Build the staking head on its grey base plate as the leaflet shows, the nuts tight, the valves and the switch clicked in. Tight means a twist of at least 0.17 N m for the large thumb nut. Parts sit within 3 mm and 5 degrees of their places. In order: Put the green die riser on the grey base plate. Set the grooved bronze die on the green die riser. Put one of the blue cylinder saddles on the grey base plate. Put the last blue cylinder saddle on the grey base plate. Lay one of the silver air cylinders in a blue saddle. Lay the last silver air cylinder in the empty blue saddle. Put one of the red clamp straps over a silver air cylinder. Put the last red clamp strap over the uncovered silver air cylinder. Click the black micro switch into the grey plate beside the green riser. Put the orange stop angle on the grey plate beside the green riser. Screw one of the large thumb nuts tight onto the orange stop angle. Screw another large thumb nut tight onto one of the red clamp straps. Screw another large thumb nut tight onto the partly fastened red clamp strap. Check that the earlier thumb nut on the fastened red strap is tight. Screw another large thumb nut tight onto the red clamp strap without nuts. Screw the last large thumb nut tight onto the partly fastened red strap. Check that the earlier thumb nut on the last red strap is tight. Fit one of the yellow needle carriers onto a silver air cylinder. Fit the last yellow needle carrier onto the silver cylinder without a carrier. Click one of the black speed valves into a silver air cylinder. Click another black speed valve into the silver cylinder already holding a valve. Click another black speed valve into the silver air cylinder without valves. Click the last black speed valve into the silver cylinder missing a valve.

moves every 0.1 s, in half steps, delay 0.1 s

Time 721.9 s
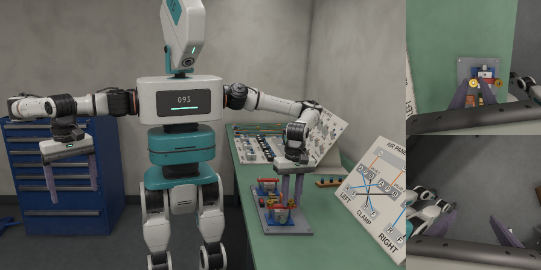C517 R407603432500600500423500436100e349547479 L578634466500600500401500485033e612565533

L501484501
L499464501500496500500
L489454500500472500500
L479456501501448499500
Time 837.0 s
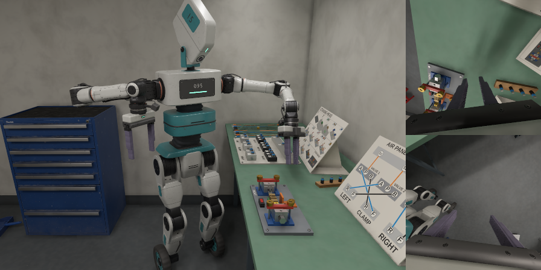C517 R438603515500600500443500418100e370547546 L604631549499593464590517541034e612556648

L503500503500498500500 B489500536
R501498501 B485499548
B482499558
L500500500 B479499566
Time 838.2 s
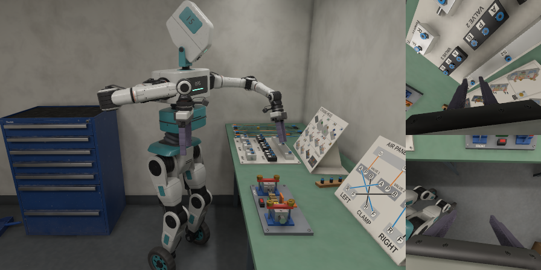C517 R484603527500600500487500401100e410547522 L615631634516593467560517578034e577556725

R499500499 L502500496
hold
hold
hold
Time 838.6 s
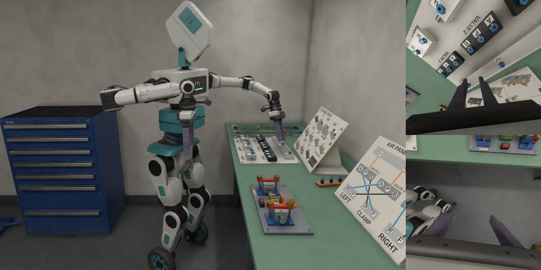C517 R486603528500600500490500401100e412547522 L615630637517593468558517580034e574556727

L499502520501498501500
L499502542503494503500
L496504572503490506500
L495506597503488509500
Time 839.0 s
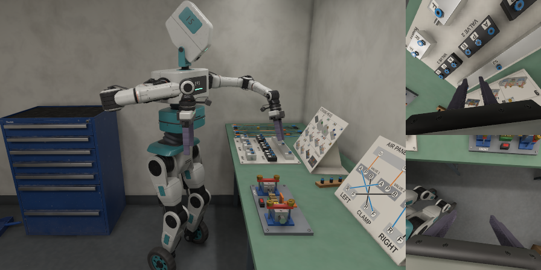C517 R486603528500600500490500401100e412547522 L615631642517594469556517581034e573555730

L496506613505486509500
L495506617505484509500
L495506617505484509500
L496506619505486509500
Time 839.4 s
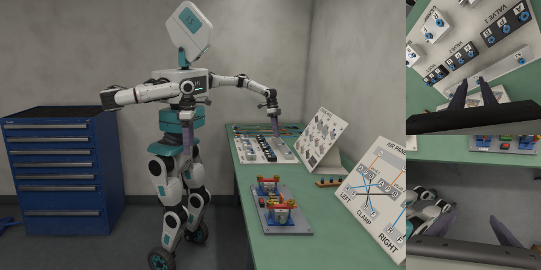C517 R486603528500600500490500401100e412547522 L614632665514595474546517587034e564554745

L496508619507486507500
L498508617507484507500
L498506617508484509500
L496506619508484509500
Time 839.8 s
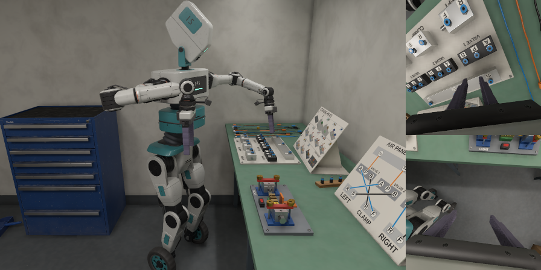C517 R486603528500600500490500401100e412547522 L613633692511597479535516592034e553551756

L496506619507484507500
L495506617505484506500
L495506617507484507500
L496506619508484506500
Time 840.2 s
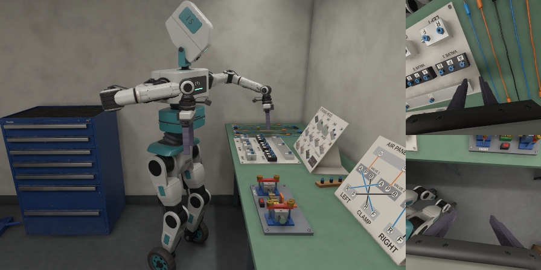C517 R486603528500600500490500401100e412547522 L612635718508599485522513597034e543548763

L498506617508484506500e475498515
L496506619508484506500e483500511
L498506617508484506500e487500507
L496506619507484504500e493500504
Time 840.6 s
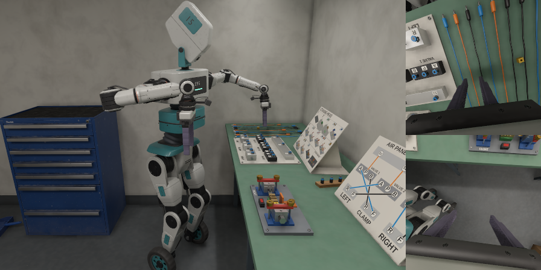C517 R486603528500600500490500401100e412547522 L611636744505599491510509599034e538547766

L496506616507484504500
L495506614510484505500
L497510599508486503500
L499516581506488503500
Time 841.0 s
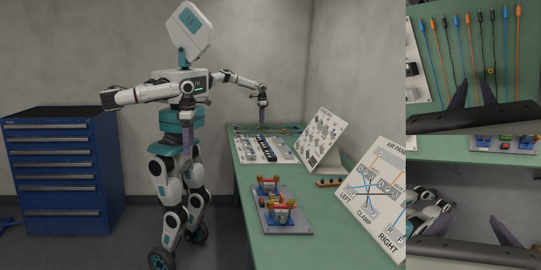C517 R486603528500600500490500401100e412547522 L610637770501600496497504600034e538547766

L498518554504492502500
L500518530504496502500
L501510513
L500504503
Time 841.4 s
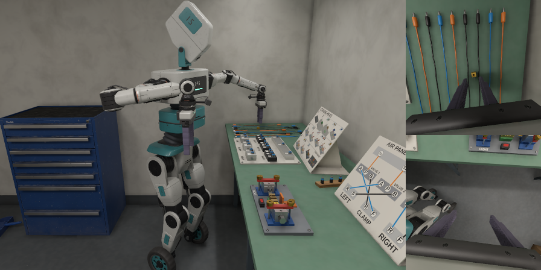C517 R486603528500600500490500401100e412547522 L610641783500600499491501600034e542548764

hold
hold
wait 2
L501498499
hold
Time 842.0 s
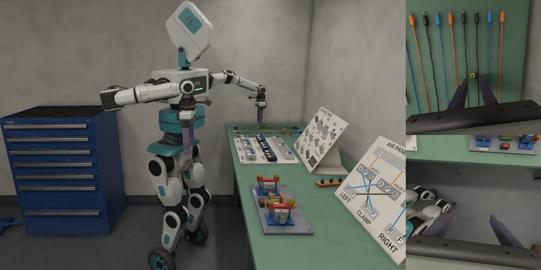C517 R486603528500600500490500401100e412547522 L610641783500600500491500600034e542548764

L501500499
hold
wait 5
L497510500500496500500
L494524500500492500500
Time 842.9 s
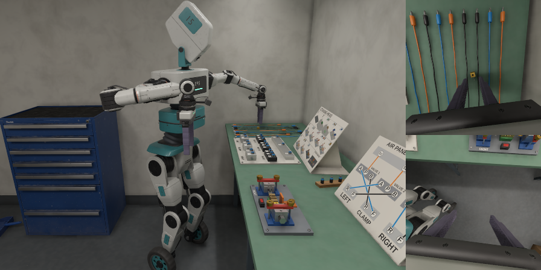C517 R486603528500600500490500401100e412547522 L610641783500600500491500600034e542548764

L493536498500492500500
L496540498501494499500
L497534500
L500522500500498500500
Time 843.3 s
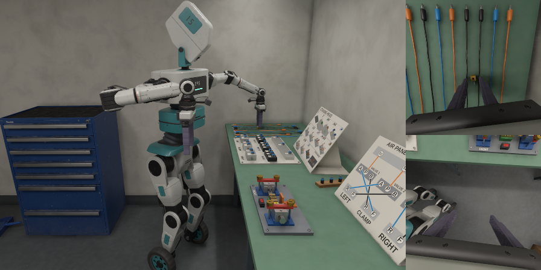C517 R486603528500600500490500401100e412547522 L609648783500600500485500599034e543549763

L501510501
hold
L499500501
L500500500500500500473
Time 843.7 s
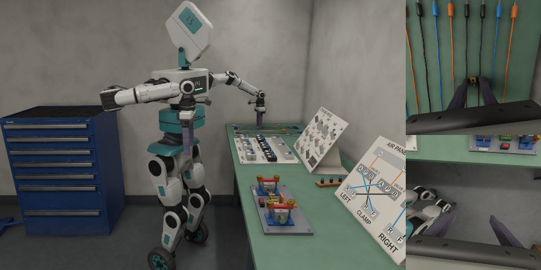C517 R486603528500600500490500401100e412547522 L609651783500600500484500599034e545550762

L500500500
hold
hold
hold
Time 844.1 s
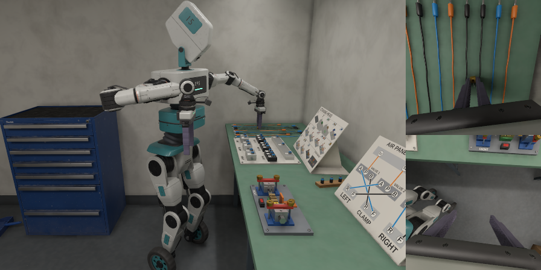C517 R486603528500600500490500401100e412547522 L609651783500600500484500599015e545550762

hold
L499482499
L497464491500502500500
L490454460500510500500
L480452429500518500500
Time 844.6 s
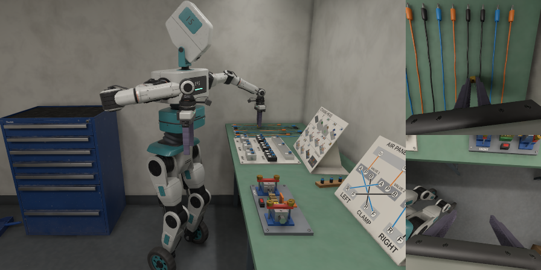C517 R486603528500600500490500401100e412547522 L608646781500600500486500599015e542549763

L475458409499524501500e453484523
L472470397499526501500e463494516
L471478393499528501500
L470478391499528501500
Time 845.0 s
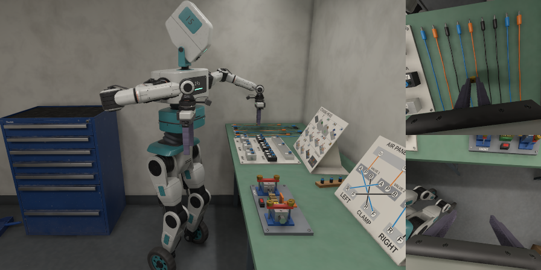C517 R486603528500600500490500401100e412547522 L603638760501600501504499600015e533545768

L468478393499528501500
L471480396499526501500
L476482410497522503500
L481486427499520501500
